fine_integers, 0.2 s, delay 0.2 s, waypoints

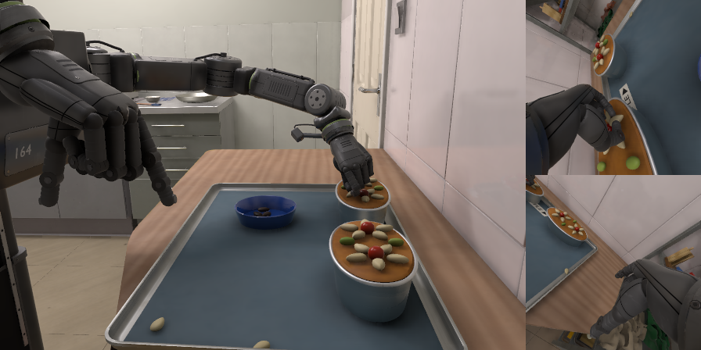R 419 -309 1166, 0 0 -100, 99 13 0, 61, tips 12 -11 103, 13 89 104, 5 36 62, -8 33 55, -18 33 50. L 626 210 998, 24 9 -97, -33 94 1, 4, tips 15 -26 90, 15 -49 92, 5 -37 57, -8 -35 51, -18 -33 46. Base. Camera 607 -600 1273, -19 94 -28, 98 19 -2
41854,-30903,116563,20760,23573,45,6076,1246,-1064,10310,1314,8909,10383,523,3634,6205,-822,3324,5514,-1806,3311,4964,62563,21047,99812,-4880,28431,716,389,1477,-2643,9040,1514,-4911,9193,532,-3673,5711,-805,-3487,5058,-1766,-3348,4582,0,0,0

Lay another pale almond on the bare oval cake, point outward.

41881,-30942,116540,20711,23710,31,6070,1245,-1010,10350,1326,8854,10388,524,3634,6215,-824,3325,5517,-1742,3315,4863,62597,21008,99136,-4763,28427,700,780,1474,-2338,9061,1512,-5220,9209,528,-3673,5768,-816,-3408,5137,-1692,-3351,4664,30,-7,-1
